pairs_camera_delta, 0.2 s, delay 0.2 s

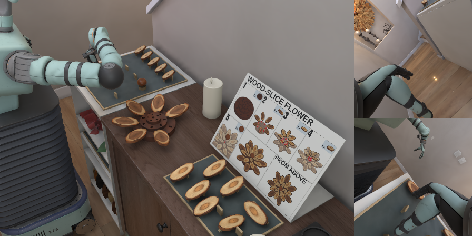R -363 -225 1747, 10 77 62, -60 -46 66, 77, tips 13 -7 104, 18 81 107, 3 85 105. L -834 -370 2109, 2 78 62, -85 33 -40, 81, tips 13 10 103, 18 -89 104, 3 -90 105. Base. Camera 1816, -1 -78 -62

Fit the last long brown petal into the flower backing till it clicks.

R: position x=-52 y=-47 z=+62 rotation rx=+3.3 ry=+3.8 rz=+1.3 grip=+1 thumb thumb_x=+0 thumb_y=+0 thumb_z=+0 index index_x=+0 index_y=+4 index_z=-2 middle middle_x=+0 middle_y=+0 middle_z=+0 | L: position x=+0 y=+0 z=+1 rotation rx=-0.1 ry=+0.0 rz=+0.0 thumb thumb_x=+0 thumb_y=+0 thumb_z=+0 | base forward=+0 left=+0 turn_left=+0.0
